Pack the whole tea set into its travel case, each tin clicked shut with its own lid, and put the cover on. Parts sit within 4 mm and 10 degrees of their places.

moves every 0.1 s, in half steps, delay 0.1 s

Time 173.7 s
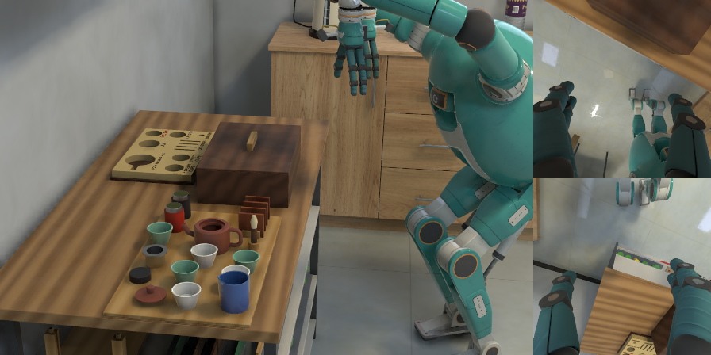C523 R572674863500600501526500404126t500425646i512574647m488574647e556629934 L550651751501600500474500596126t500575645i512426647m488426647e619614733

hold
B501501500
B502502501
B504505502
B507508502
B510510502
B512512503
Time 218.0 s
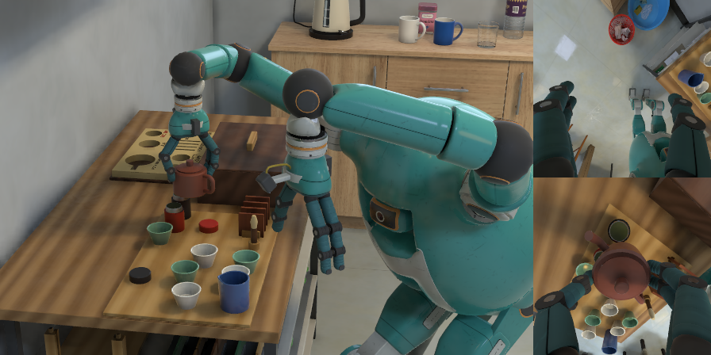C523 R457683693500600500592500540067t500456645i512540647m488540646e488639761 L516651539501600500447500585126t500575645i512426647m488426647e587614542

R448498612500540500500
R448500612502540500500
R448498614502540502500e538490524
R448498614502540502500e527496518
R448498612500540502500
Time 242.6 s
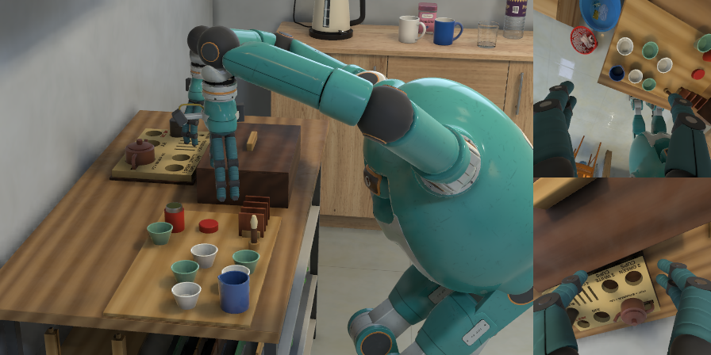C523 R463686754499600502450501413098t500442645i512557647m488557647e508647809 L481651603501600500479500598126t500575645i512426647m488426647e549613581

R541500384498540498500
R541500384498540498500e448496430
R541500384498542500500e453482423
R543500381498542500500e453486413
R543502381498540500500e456492404 Le502498500
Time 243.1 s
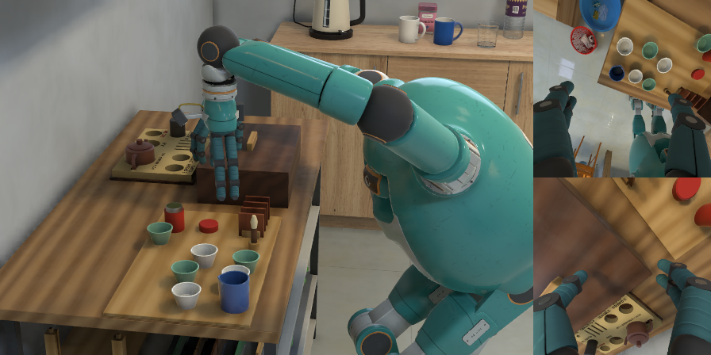C523 R475686722500600502422501438098t500442645i512557647m488557647e494646791 L481650603500600500479500598126t500575645i512426647m488426647e549613581

R541502384498540500500e463492401
R542504386498540498500e470492395
R542506386498540498500
R539512392498538500500
R536518401498534500500
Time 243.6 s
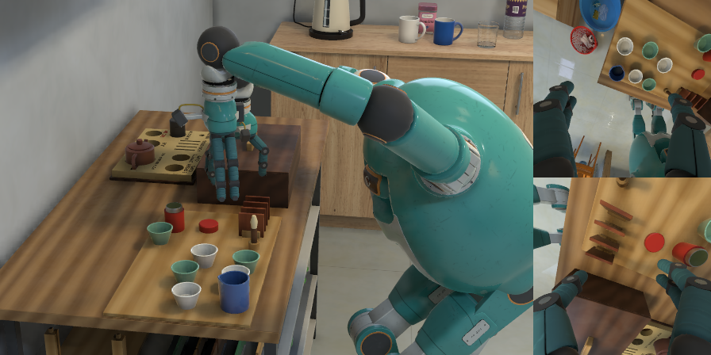C523 R487687690501600501404501471098t500442645i512557647m488557647e485644762 L481651603501600500479500598126t500575645i512426647m488426647e549613581

R528526424498528500500
R520532448500522500500
R510530472498514500500
R503524491498508500500
R500514500
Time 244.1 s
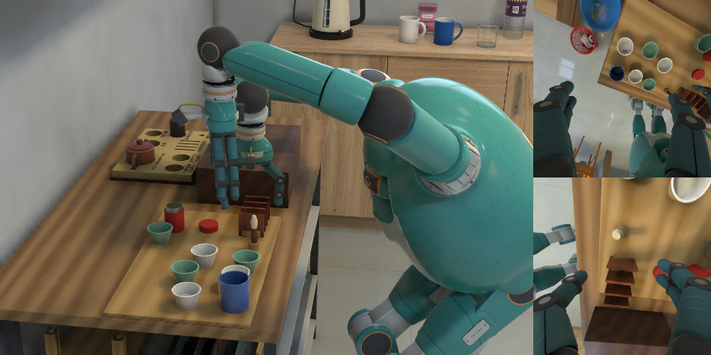C523 R494695671500600501400500496098t500442645i512557647m488557647e484647744 L481651603501600500479500598126t500575645i512426647m488426647e549613581

R500504500500502500500
hold
hold
R500518502t500511500i500493500m500492500
R501534504498498500500t500514500i500489500m500488500
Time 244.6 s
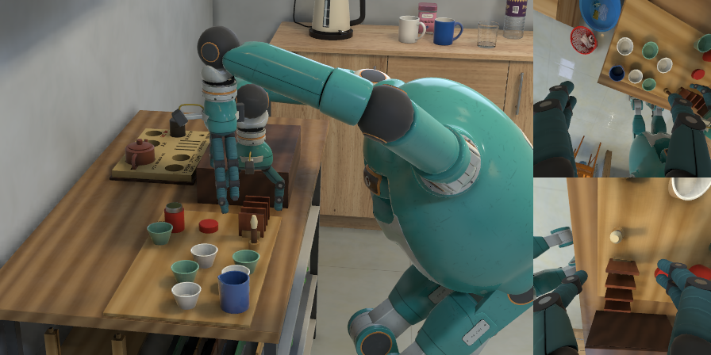C523 R494696671500600501400500497097t500442645i512556647m488557647e483648744 L481651603501600500479500598126t500575645i512426647m488426647e549613581

R501534504i500489500m500488500
R498524502i500489500m500488500e499506506
R500514500t500503500i500489500m500488500
Rt500503500i500488500m500488500
Rt500506500i500488500m500489500
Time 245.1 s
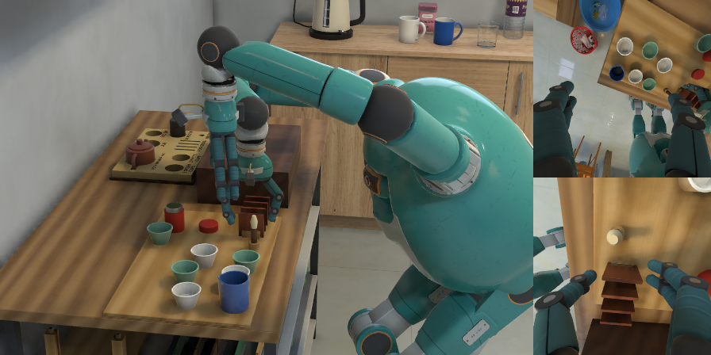C523 R494703672500600500400500496068t500455645i512541647m488540647e483651745 L481651603500600500479500598126t500575645i512426647m488426647e549613581

Rt500510500i500495500m500495500
Rt500512500i500495500m500496500
Rt500503499i500497499m500497499
Rt500504499i500494498m500491498
Rt500507498i500492498m500487497
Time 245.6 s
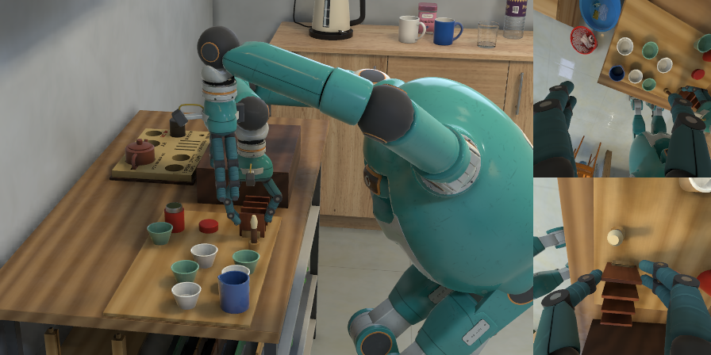C523 R494703672500600500400500496051t500464645i512530647m488533647e483651745 L481651603501600500479500598126t500575645i512426647m488426647e549613581

Rm500489498
R500498500t500510498i500494499m500488498
R500484500t500510499i500496500m500487498
R500466500i500497500
R500442500t500510499i500498500m500486498
